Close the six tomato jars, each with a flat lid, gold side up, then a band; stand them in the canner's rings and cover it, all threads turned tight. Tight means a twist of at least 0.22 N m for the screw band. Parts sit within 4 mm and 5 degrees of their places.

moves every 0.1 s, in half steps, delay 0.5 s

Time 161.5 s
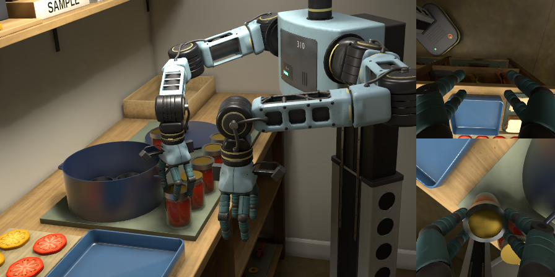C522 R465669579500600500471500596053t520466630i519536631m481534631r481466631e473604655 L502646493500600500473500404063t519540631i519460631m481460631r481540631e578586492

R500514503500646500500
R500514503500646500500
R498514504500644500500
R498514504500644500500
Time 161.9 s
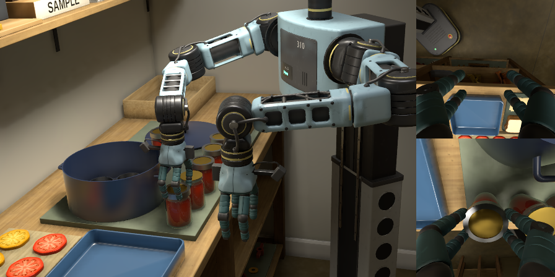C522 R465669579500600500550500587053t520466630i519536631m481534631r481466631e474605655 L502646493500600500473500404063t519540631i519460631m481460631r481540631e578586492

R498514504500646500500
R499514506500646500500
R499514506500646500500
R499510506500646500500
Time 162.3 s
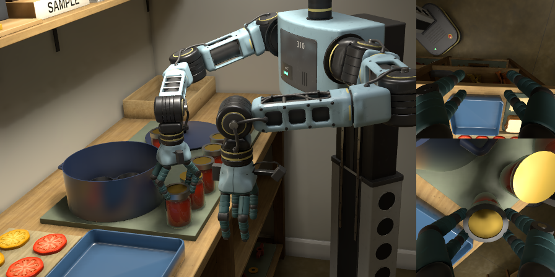C522 R465669579500600500599500513053t520466630i519536631m481534631r481466631e475608655 L502646493500600500473500404063t519540631i519460631m481460631r481540631e578586492

R499508506500638500500
R501508504500600500500
R501508504500556500500
hold
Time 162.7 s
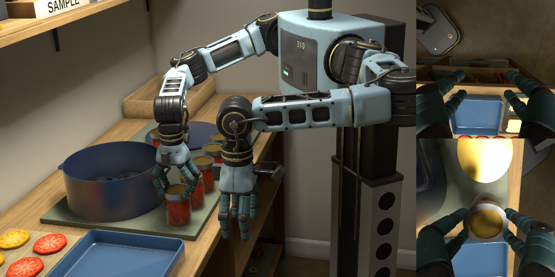C522 R464669579500600499584500445053t520466630i519536631m481534631r481466631e475610655 L502646493500600500473500404063t519540631i519460631m481460631r481540631e578586492

hold
hold
hold
R502504503t499518496i500471492m500472492r500528492
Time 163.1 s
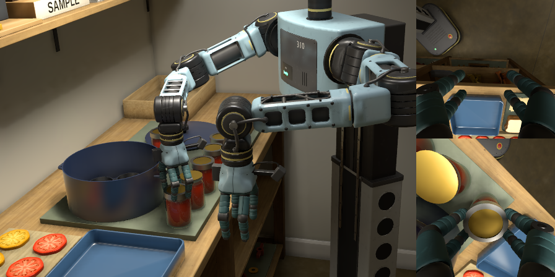C522 R464669579500600499529499404053t520466630i519536631m481534631r481466631e476612655 L502646493500600500473500404063t519540631i519460631m481460631r481540631e578586492

R504500505t500499500i500501500m500499500r500501500
Rt500498500i500502500m500502500r500498500
R504500505502494499500t500496500i500504500m500504500r500496500
R502494503500458500500t500496500i500503500m500503500r500496500
R502486503500416500500
R502484503500382500500m500501500
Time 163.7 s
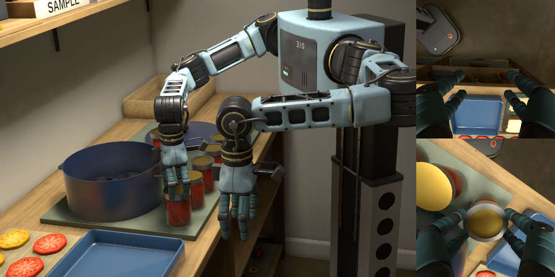C522 R464669579500600499524499403054t520466630i519536631m481534631r481466631e476612656 L502646493500600500473500404063t519540631i519460631m481460631r481540631e578586492

R502486503500368500500i500499500m500501500
R500490503500364500500i500499500r500499500
R500494503500364500500
R500496503500364500500t499500501
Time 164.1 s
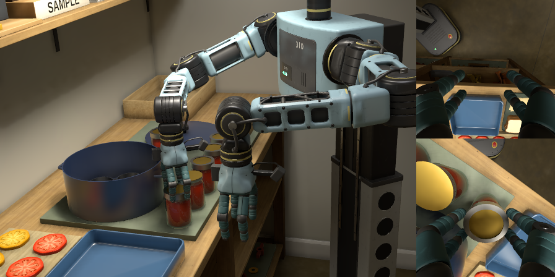C522 R465669579500600500542500409063t520461630i519540631m481539631r481461631e475611656 L502646493500600500473500404063t519540631i519460631m481460631r481540631e578586492

R502496503500364500500
R502498503500362500500t499500501
R502500503500362500500
R501502502500362500500
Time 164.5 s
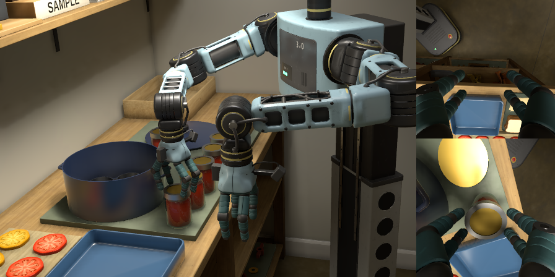C522 R465667579500600500593500462063t520460630i519540631m481539631r481461631e474608656 L502646493500600500473500404063t519540631i519460631m481460631r481540631e578586492

R501502502500364500500
R501504502500364500500
R502506503500364500500
R502510503500362500500
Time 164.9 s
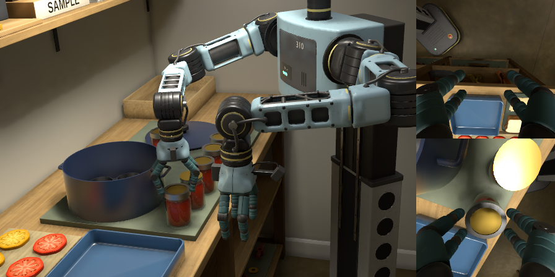C522 R465667579501600500596499529064t519460631i519540631m481539631r481460631e474606655 L502646493500600500473500404063t519540631i519460631m481460631r481540631e578586492

R502512503500370500500
R502510503500406500500
R501506504498448501500
hold
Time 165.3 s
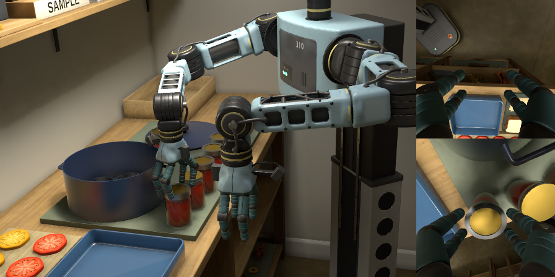C522 R465667579500600501540499592064t519460631i519540631m481539631r481460631e474604655 L502646493500600500473500404063t519540631i519460631m481460631r481540631e578586492

hold
hold
R501498502500500500500
hold
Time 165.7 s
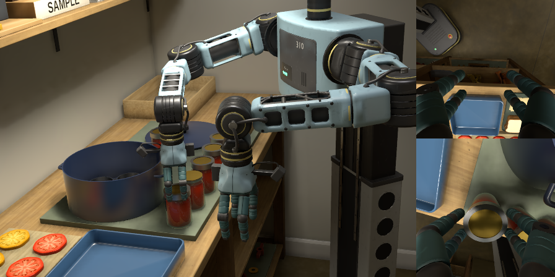C522 R465669579500600501483499598064t519460631i519540631m481539631r481460631e474604654 L502646493500600500473500404063t519540631i519460631m481460631r481540631e578586492

hold
Rt500512500i500488500m500489500r500512500
Rt500509499i500487499m500486499r500513499
Rt500503500i500496500m500496500r500501500
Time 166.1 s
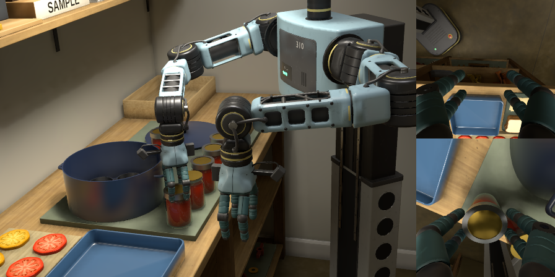C522 R465669579500600501480499598064t519460631i519540631m481539631r481460631e473604655 L502646493500600500473500404063t519540631i519460631m481460631r481540631e578586492

Rt500510498i500484497m500483497r500517497
Rt500524494i500464489m500464489r500537489
Rt500537486i500448475m500449475r500553475
hold
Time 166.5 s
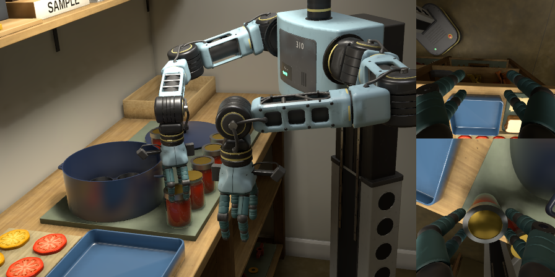C522 R465669579500600501480499598056t519464631i519536631m481536631r481463631e473604655 L502646493500600500473500404063t519540631i519460631m481460631r481540631e578586492

Rt499534487m500450475
R502502503500524500500t499533488m500449475
R502506503500570500500i500449475
R502510503500612500500
R502514503498638501500
R502518503498648501500
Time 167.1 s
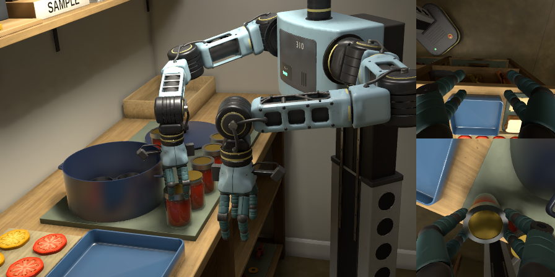C522 R465669579500600501480499598052t520467630i519535631m481535631r481465631e474604655 L502646493500600500473500404063t519540631i519460631m481460631r481540631e578586492

R500522503498652501500
R500522503500652500500
R500522503500652500500
R500522503500652500500
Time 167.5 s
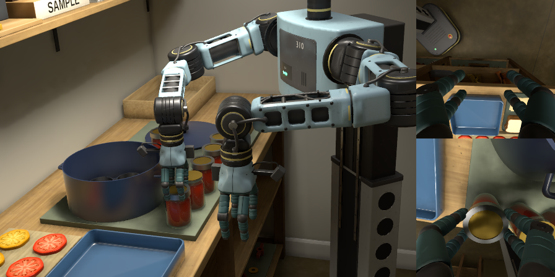C522 R465670579500600501529499596052t520467630i519535631m481535631r481465631e474605654 L502646493500600500473500404063t519540631i519460631m481460631r481540631e578586492

R500522503500652500500
R500522503500652500500
R500522503500652500500
R500522503500650500500
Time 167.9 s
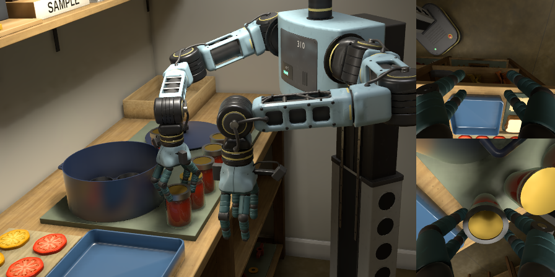C522 R465670579501600500591499542052t520467630i519535631m481535631r481465631e474607654 L502646493500600500473500404063t519540631i519460631m481460631r481540631e578586492

R500522503500650500500
R500520503502626499500
R500520503503582500500
R499520506503542500500
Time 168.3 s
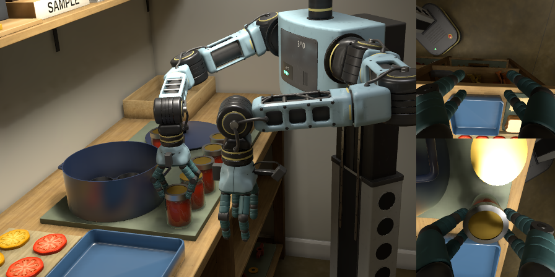C522 R465670579501600499587499450052t520467630i519535631m481535631r481465631e475610655 L502646493500600500473500404063t519540631i519460631m481460631r481540631e578586492

hold
hold
hold
R498508507502502499500t499526493i500459485m500459485r500540485
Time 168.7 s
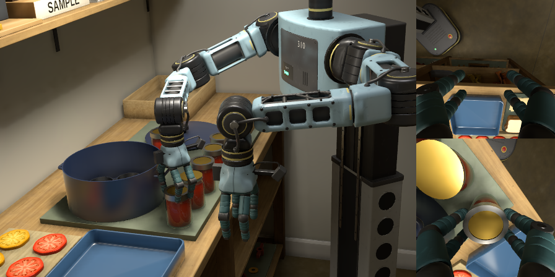C522 R465670579500600499541499409052t520467630i519535631m481535631r481466631e476612655 L502646493500600500473500404063t519540631i519460631m481460631r481540631e578586492

R498498507502500499500t500509499i500485498m500485498r500515498
R499496506t500499500i500501500m500501500r500499500
Rt500497500i500503500m500503500r500497500
Rt500495500i500504500m500504500r500495500
R502492506
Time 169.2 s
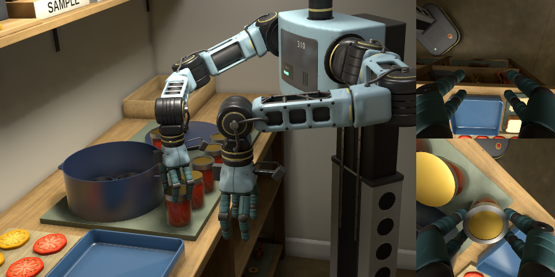C522 R465670579500600499538499408052t520467630i519535631m481535631r481466631e476613655 L502646493500600500473500404063t519540631i519460631m481460631r481540631e578586492

R501466507500498500500
R496436514500492500500
R480410536500476500500i500499500
R464404567500456500500
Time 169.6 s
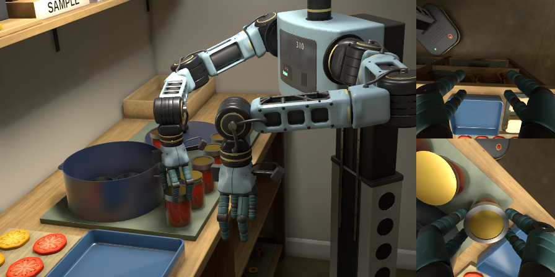C522 R465670579501600499539499408058t520464630i519539631m481538631r481463631e476612656 L501646493500600500473501404063t519540631i519460631m481460631r481540631e578586492

R446426599500434500500t499499501
R433456625500418500500
R426482638500408500500
R422494643500404500500
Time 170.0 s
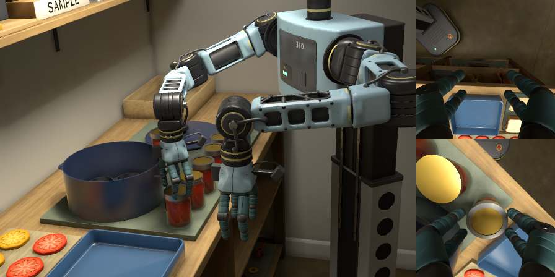C522 R464662581500600499542499409063t520461630i519540631m481541631r481460631e474609658 L502646493500600500473501404063t519540631i519460631m481460631r481540631e578586492

R421498645503402500500
R421498645503402500500
R421498645501404502500
R422500643501404502500
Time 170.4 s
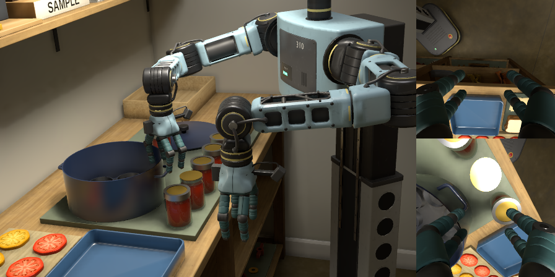C522 R455653595500600499570499429063t519460631i519540631m481541631r481460631e471604674 L502646493500600501473501404063t519540631i519460631m481460631r481540631e578586492

R422500643501404502500
R422502643501402502500
R421506642501402502500
R421512642501402502500
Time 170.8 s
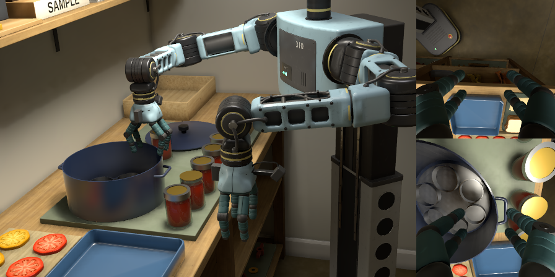C522 R441652621501600500599499483063t519460631i519540631m481541631r481460631e474601691 L502646493500600501473501404063t519540631i519460631m481460631r481540631e578586492

R423518641501404502500
R427524637501408502500
R438524618501420502500
R451520593501436502500
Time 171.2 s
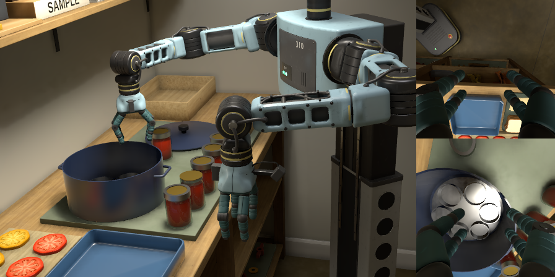C522 R428653645501600500593499536063t519460631i519540631m481541631r481460631e478599703 L502646493500600500473500404063t519540631i519460631m481460631r481540631e578586492

R469512558501458502500
R485506530
hold
hold
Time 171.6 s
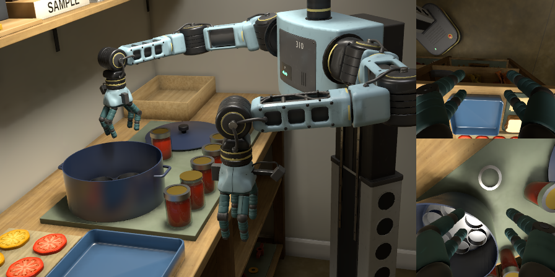C522 R416655664501600500567500574063t519460631i519540631m481541631r481460631e480598707 L502646493500600500473500404063t519540631i519460631m481460631r481540631e578586492

hold
hold
hold
hold
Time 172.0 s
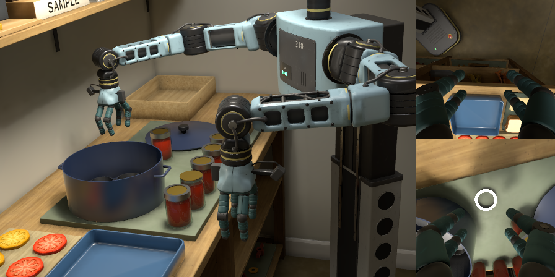C522 R411658674501600500548500588063t519460631i519540631m481541631r481460631e480599707 L502646493500600500473500404063t519540631i519460631m481460631r481540631e578586492

R503498498
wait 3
R501532502t500498500i500502500m500502500r500498500
R501566502498500501500
R502602503
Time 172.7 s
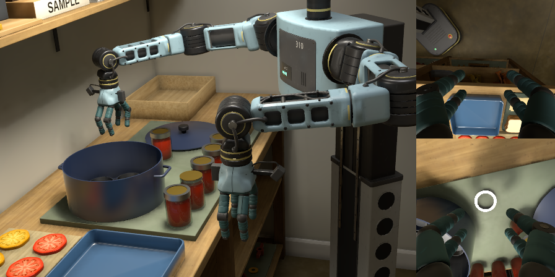C522 R411658674500600500548500588063t519460631i519540631m481541631r481460631e480599707 L502646493500600500473500404063t519540631i519460631m481460631r481540631e578586492

R502620503
R502626503i500501500
R503618500
R503594500
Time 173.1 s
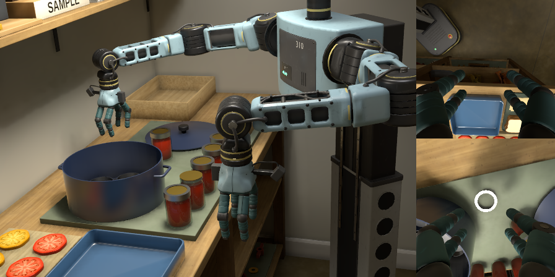C522 R411662674500600500548500588065t519459631i519541631m481541631r481459631e480600707 L502646493500600500473500404063t519540631i519460631m481460631r481540631e578586492

R503566500
R503536500
R504516502
hold
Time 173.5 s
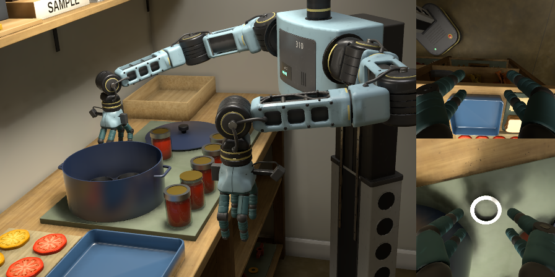C522 R411681674500600500548500588067t519458631i519541631m481542631r481459631e480607703 L502646493500600500473500404063t519540631i519460631m481460631r481540631e578586492

hold
hold
Rt500506500i500494500m500494500r500507500
Rt500512500i500488500m500488500r500513500
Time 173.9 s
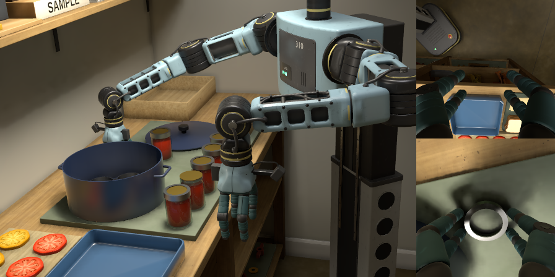C522 R411690674500600500548500588067t519458631i519542631m481542631r481459631e479611700 L502646493500600500473500404063t519540631i519460631m481460631r481540631e578586492

Rt500512500i500488500m500488500
Rt500501500i500497500m500497500r500503500
Rt500510498i500481497m500482497r500517497
Rt500520494i500465490m500466490r500532490
Rt500527492i500458485m500459486r500541485
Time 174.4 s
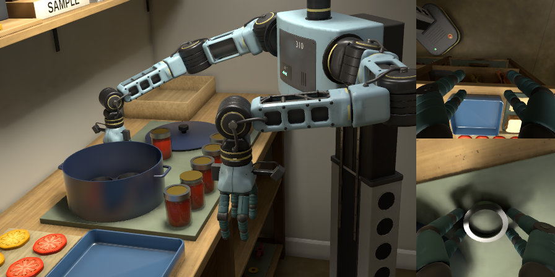C522 R411690674500600500548500588063t519461631i519540631m481540631r481461631e480611700 L502646493500600500473500404063t519540631i519460631m481460631r481540631e578586492

hold
Rt499525493
Rm500460486
R503494500
R503466500
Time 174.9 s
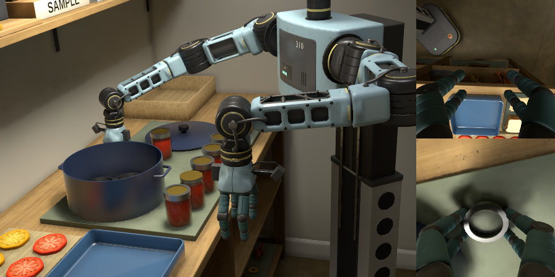C522 R411690674500600500548500588053t519466630i519536631m481536631r481466631e480611700 L502646493500600500473500404063t519540631i519460631m481460631r481540631e578586492

R501430502
R501386502
R503356500
R506340495500492500500
R516344485500480500500
R538380457500444500500
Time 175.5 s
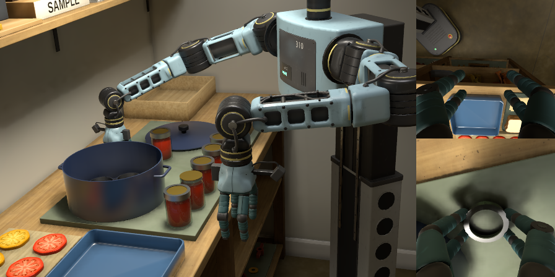C522 R411688674500600500548500588053t519466630i519536631m481536631r481466631e480609702 L502646493500600500473500404063t519540631i519460631m481460631r481540631e578586492

R562424430502408499500e507472515
R582464410502378499500e503486508
R588484402502366499500e500494500
R592496397500362497500e495502491
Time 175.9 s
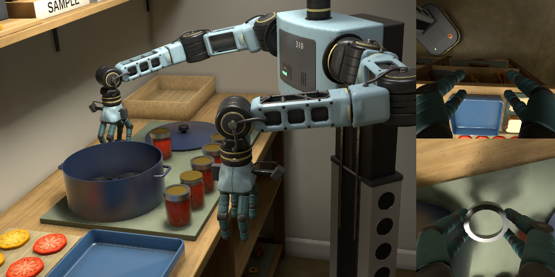C522 R411665674499600500546501589053t519466630i519536631m481536631r481466631e481600708 L502646493500600500473500404063t519540631i519460631m481460631r481540631e578586492

R592500397500360497500e489502483
R592500397500360497500
R592500397499360498500
R590500395499360498500
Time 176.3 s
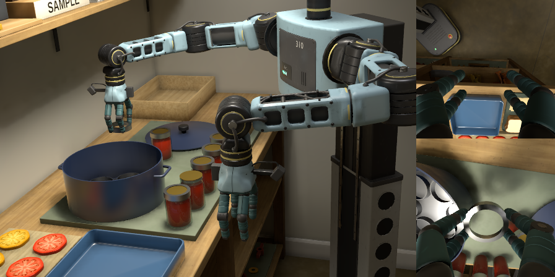C522 R420653663499600500498500600053t519466630i519536631m481536631r481466631e482597710 L502646493500600500473500404063t519540631i519460631m481460631r481540631e578585492

R592500397499360498500
R592502397500362497500
R592502397500362497500
R592506397499362498500
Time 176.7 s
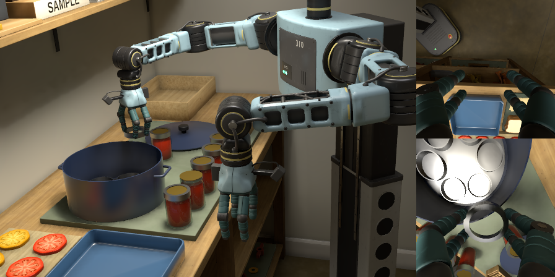C522 R437652644499600500422499563053t519466630i519536631m481536631r481466631e480597707 L502646493500600500473500404063t519540631i519460631m481460631r481540631e578586492

R590510398499362498500
R590518398499362498500
R588520402499368498500
R577522416499384498500
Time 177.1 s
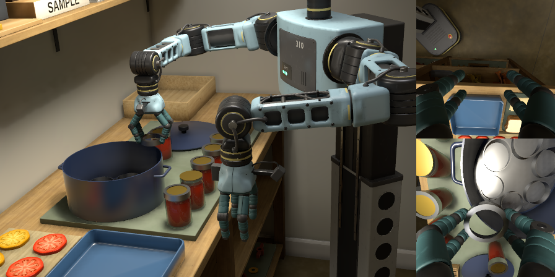C522 R451653627500600500401500489053t519466630i519536631m481536631r481466631e476599699 L502646493500600500473500404063t519540631i519460631m481460631r481540631e578586492

R562516433499408498500
R539510462500442500500
R521504481
hold
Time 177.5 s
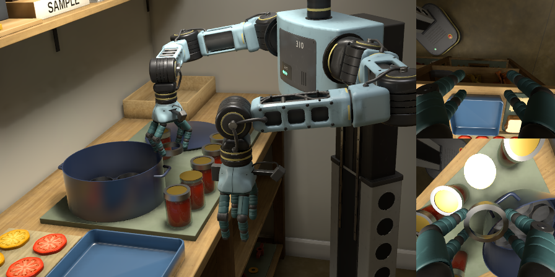C522 R465655609500600501437501422053t519466630i519536631m481536631r481466631e472601686 L502646493500600500473500404063t519540631i519460631m481460631r481540631e578586492

R501500502499498498500
hold
hold
hold
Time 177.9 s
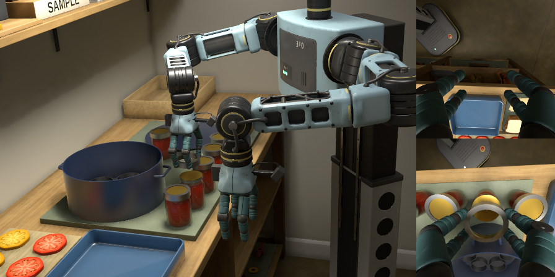C522 R473657601500600501472501404053t519466630i519536631m481536631r481466631e471602677 L502646493500600500473500404063t519540631i519460631m481460631r481540631e578586492

R502520506497500502500t499530491i501451478m501452479r501547479
R503540510t499532490i501450476m501450477r501548477
R503554510497500502500t499532489i501449475m501450476r501549476
R502554509
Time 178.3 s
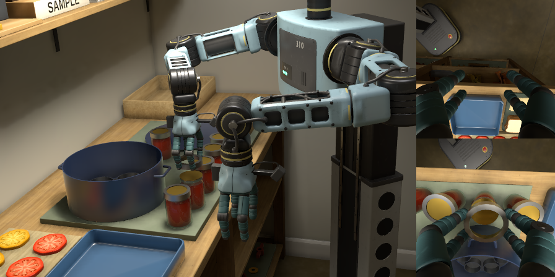C522 R473658600501600501475501403053t519466630i519536631m481536631r481466631e471602677 L502646493500600500473500404063t519540631i519460631m481460631r481540631e578586492

R501544504
R502532503498508501500
R501518502500544503500
R502510503500588500500
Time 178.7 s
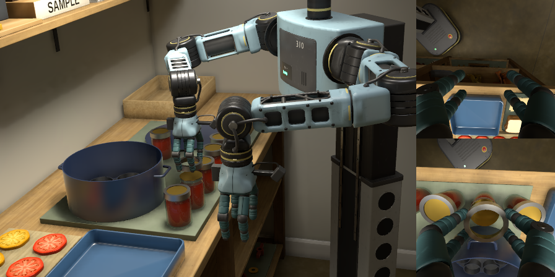C522 R473661601500600500475500403052t519467630i519535631m481535631r481466631e472604678 L502646493500600500473500404063t519540631i519460631m481460631r481540631e578586492

R502512503500622500500
R501512502500638500500
R502512503500644500500
R502514503500646500500
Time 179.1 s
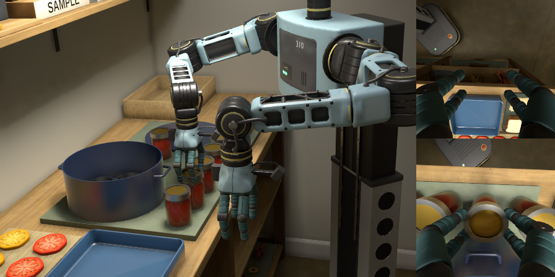C522 R473668601499600499472499404052t519467630i519535631m481535631r481466631e472606678 L502646493500600500473500404063t519540631i519460631m481460631r481540631e578585492

R502514503500646500500
R501514502500646500500
R501514502500644500500
R502514503500644500500
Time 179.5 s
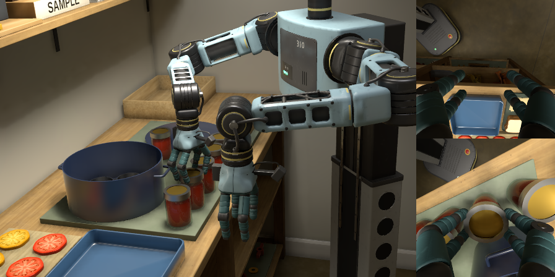C522 R473668601499600500420499440052t519467630i519535631m481535631r481466631e473609677 L502646493500600500473500404063t519540631i519460631m481460631r481540631e578585492

R502514503500644500500
R502514503500646500500
R502514503500646500500
R502514503500646500500
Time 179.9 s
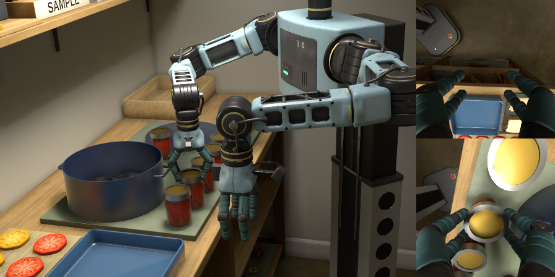C522 R473668601499600501401499517052t519467630i519535631m481535631r481467631e474612677 L502646493500600500473500404063t519540631i519460631m481460631r481540631e578586492

R502514503500646500500
R502514503502644499500
R502514503502644499500
R501514504502644499500
